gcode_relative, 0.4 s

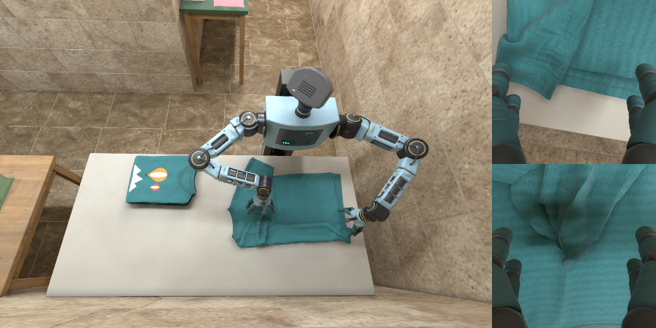R 401 -160 62, 27 0 -96, 8 -100 2, 112, tips 19 -66 131, 19 66 131, -19 66 131, -19 -66 131. L 464 286 58, 4 -17 -98, -98 -21 0, 112, tips 18 66 131, 19 -66 131, -19 -66 131, -19 66 131. Base. Camera 662 -273 1226, -40 3 -91, 0 100 3

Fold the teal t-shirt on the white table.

T1 G91 G1 X-5.7 Y-0.5 Z19.8
T2 G91 G1 X-1.6 Y1.4 Z20.4
